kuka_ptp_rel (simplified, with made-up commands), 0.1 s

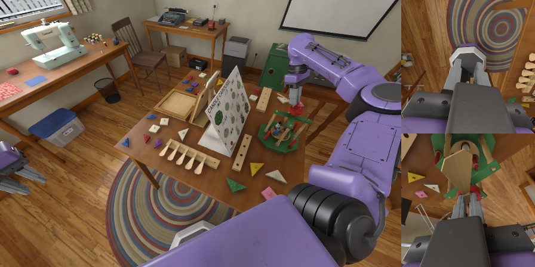R joints 129 65 42 60 -26 -141 30, 421 -616 1009, -39 -8 -92, 19 -98 0, 11. L joints 131 77 68 118 61 127 -154, 400 329 1051, 0 0 -100, 50 -87 0, 27. Torso joints 716. Base. Camera 107 -29 1427, 57 -24 -79, -39 -92 0

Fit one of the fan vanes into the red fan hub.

R: PTP_REL {A1 -0.24, A2 0.03, A3 0.05, A4 -0.03, A5 -0.27, A6 0.38, A7 -0.29}
R: GRIP(6.6)
